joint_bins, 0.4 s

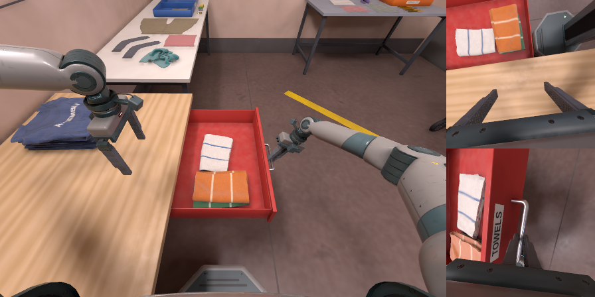R joints 60 38 -83 64 102 -59 15, 677 -243 693, 0 46 -89, 0 -89 -46, 14. L joints 117 53 -121 127 98 -74 -23, 484 277 991, 0 0 -100, -100 1 0, 128. Torso joints 712. Base. Head 0 50. Camera 133 -1 1432, 64 0 -77, 0 -100 0

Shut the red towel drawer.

128 123 127 132 123 131 138 18 128 128 128 128 128 128 128 255 128 128 128 128 128 128
